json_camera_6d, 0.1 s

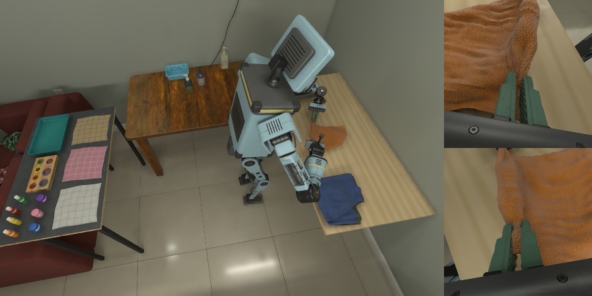R 619 -47 1587, 24 -33 91, 96 20 -19, 8. L 666 -197 1686, -20 98 7, -96 -21 18, 7. Base. Camera 2207, -4 -55 -83
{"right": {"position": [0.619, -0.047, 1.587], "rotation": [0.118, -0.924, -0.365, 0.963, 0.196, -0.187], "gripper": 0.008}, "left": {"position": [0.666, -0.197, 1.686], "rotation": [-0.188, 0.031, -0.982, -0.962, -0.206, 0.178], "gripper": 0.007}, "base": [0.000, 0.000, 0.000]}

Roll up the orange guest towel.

{"right": {"position": [0.623, -0.058, 1.572], "rotation": [0.094, -0.915, -0.392, 0.971, 0.171, -0.165], "gripper": 0.009}, "left": {"position": [0.665, -0.210, 1.672], "rotation": [-0.163, 0.002, -0.987, -0.970, -0.183, 0.160], "gripper": 0.006}, "base": [0.000, 0.000, 0.000]}
